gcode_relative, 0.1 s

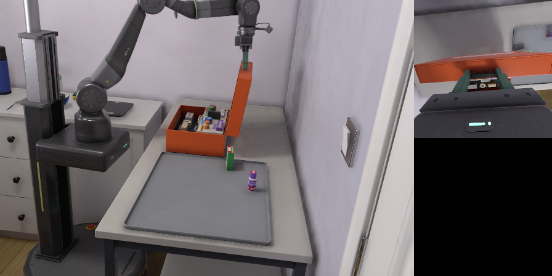R 631 208 1174, 4 0 -100, 10 -99 0, 58. Camera 800 -1411 1511, -17 91 -38, 98 21 6

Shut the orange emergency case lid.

G91 G1 X-17.6 Y-1.2 Z1.4 A0.1 B-1.2 C0.0 S48.0
